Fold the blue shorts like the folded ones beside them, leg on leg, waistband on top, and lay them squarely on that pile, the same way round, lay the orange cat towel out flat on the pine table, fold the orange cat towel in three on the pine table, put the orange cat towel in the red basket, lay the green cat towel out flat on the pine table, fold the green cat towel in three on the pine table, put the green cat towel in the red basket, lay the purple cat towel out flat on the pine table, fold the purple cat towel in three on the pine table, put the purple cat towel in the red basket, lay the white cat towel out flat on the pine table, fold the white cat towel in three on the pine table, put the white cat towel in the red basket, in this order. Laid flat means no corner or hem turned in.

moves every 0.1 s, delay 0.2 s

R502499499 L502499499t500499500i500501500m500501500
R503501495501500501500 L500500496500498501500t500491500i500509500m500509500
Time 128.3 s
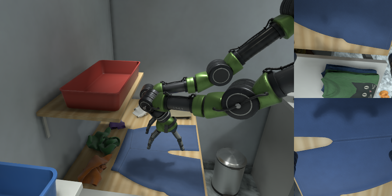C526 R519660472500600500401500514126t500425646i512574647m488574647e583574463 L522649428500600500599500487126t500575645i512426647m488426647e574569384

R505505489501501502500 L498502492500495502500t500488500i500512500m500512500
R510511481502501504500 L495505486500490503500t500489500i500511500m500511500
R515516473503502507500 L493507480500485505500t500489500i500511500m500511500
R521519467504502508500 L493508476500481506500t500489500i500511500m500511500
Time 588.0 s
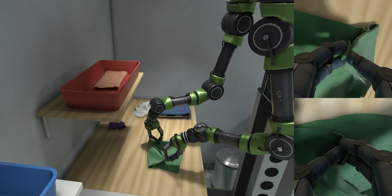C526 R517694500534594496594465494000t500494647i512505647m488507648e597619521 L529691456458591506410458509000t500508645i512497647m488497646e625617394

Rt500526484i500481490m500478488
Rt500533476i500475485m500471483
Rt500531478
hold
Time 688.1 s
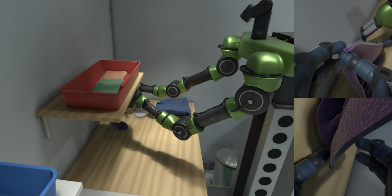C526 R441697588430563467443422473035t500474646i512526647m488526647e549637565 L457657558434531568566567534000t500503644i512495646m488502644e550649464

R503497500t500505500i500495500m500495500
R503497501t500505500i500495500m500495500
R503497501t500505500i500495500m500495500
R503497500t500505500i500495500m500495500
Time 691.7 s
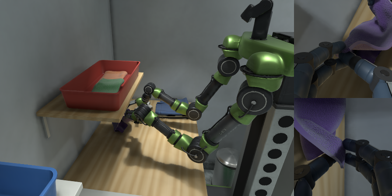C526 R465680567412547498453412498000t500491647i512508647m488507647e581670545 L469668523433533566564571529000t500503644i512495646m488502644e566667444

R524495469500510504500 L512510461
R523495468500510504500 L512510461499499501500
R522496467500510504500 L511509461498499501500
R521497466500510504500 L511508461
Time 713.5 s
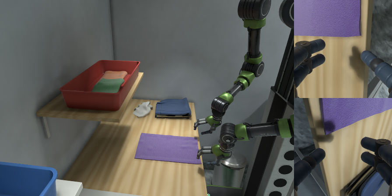C526 R586690520439576524422437501050t500466645i512533647m488533647e666595552 L576690452446576535575563479050t500534646i512467647m488467647e659593402

R496493507509481489500 L494493496484514501500
R496494507508481489500 L495493496485515501500
R496494507508480490500 L495494497486516500500
R496495506508480490500 L495495497486517500500
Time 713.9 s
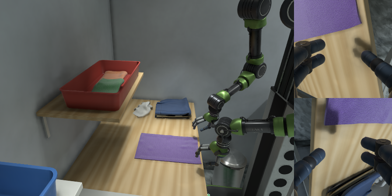C526 R584687523446582518417451474050t500466645i512533647m488533647e667596547 L574687450451583528568556452050t500534646i512467647m488467647e654595400

R496495506508479491500 L494496497486518500500
R496495506507479491500 L494496497487519500500
R496496506507479492500 L494496497488520499500
R496496506507479492500 L495496497488520499500
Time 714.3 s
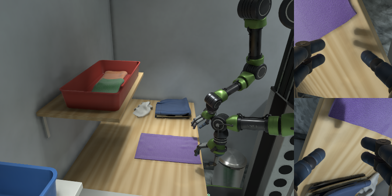C526 R583686524451586513421462452050t500466645i512533647m488533647e666597545 L572686449456586525557548433050t500534646i512467647m488467647e651596400

R496496506507478492500 L495496498488520499500
R496496506506478492500 L495496498488520499500
R496496505506479493500 L495496498488520499500
R496497504506479493500 L495496498488520499500
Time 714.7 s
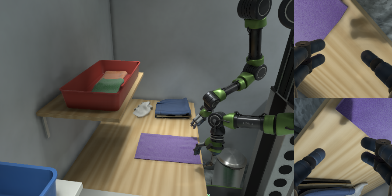C526 R581685527458591507435476428050t500466645i512533647m488533647e666597543 L570685448464591522537535414050t500534646i512467647m488467647e647597402

R496497504507479493500 L495497498488521499500
R497497504507478492500 L496497499488521499500
R497498503506478493500 L497498499488521499500
R498498503506478493500 L497498499489520499500
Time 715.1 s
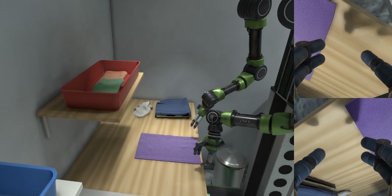C526 R580684528464593504451485414050t500466645i512533647m488533647e665597542 L569684447469593518517524404050t500534646i512467647m488467647e645598402

R498499502506478493500 L498498499490521499500
R499499501506478493500 L499499500490521499500
R499499500505478494500 L499499501491522499500
R500500499505478495500 L500500502492522498500
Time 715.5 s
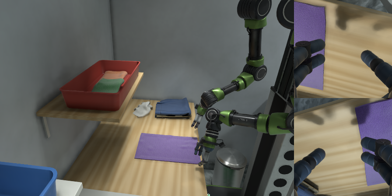C526 R579683529472596502478496403050t500466645i512533647m488533647e665598542 L568683447475596512490509401050t500534646i512467647m488467647e642598402

R500500498504477495500 L500500502493522498500
R500501497504477495500 L501501503493523498500
R500501496503477495500 L501501505494523498500
R500501495503477495500 L502502506495523497500
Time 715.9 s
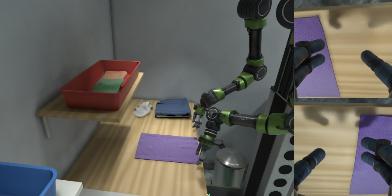C526 R579684528477597501501501400050t500466645i512533647m488533647e665597542 L568683448479597509467502406050t500534646i512467647m488467647e642598402

R500502493503477495500 L502502507495523497500
R500502493503477496500 L502502508495523497500
R500503492503477496500 L502502509495523497500
R500503492503477496500 L502503510495523497500
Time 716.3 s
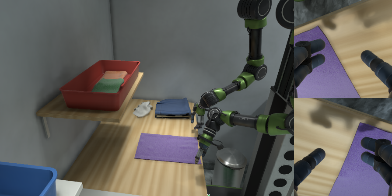C526 R579684526483599499528504404050t500466645i512533647m488533647e666597543 L568684450485599508443498418050t500534646i512467647m488467647e641598401

R500504491503477495500 L502504510495523497500
R500504491503477495500 L503504510495523497500
R500504490502477495500 L503504510496523497500
R500504490502477496500 L503504510496523497500
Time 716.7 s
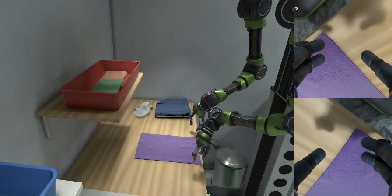C526 R579685524489599499554505416050t500466645i512533647m488533647e666597544 L569685453490599505422496437050t500534646i512467647m488467647e640599401

R500504490501477496500 L504505510497524497500
R500505489501477496500 L504505511497524497500
R500507487500478495500 L506507513498524496500
R500510485500478495500 L506509515498523496500
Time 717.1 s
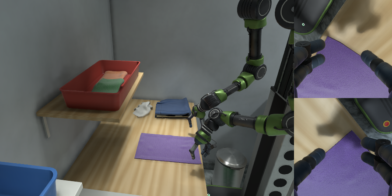C526 R579687520495600499575503434050t500466645i512533647m488533647e666597544 L570687457495600502408496461050t500534646i512467647m488467647e639599401

R500513484499478495500 L507514516499523495500
R500517484499478496500 L507517516499523495500
R500521488499480496500 L506521512500521496500
R501524493499483497500 L503523508500518497500
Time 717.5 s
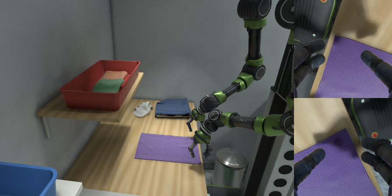C526 R579691515501600499590499455050t500466645i512533647m488533647e664597544 L572691462501600500401501488050t500534646i512467647m488467647e638599401

R501522498499488498500 L502522502500512497500
R500518499499492499500 L501518501500508498500
R500511500500496499500 L501511500
hold
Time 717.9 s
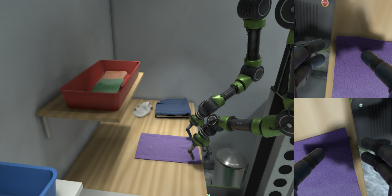C526 R579698513505600499596495473050t500466645i512533647m488533647e661599542 L574698464505600499400505508050t500534646i512467647m488467647e636600404

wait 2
R501500500
R501502500 L500502500
R501504500 L500504500
R500504499 L500504500
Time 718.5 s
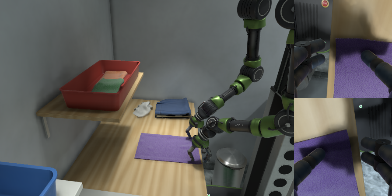C526 R579700513506600499597494476050t500466645i512533647m488533647e660599541 L574700464505600499401505510050t500534646i512467647m488467647e635600405

R500504500
hold
R501502500
hold
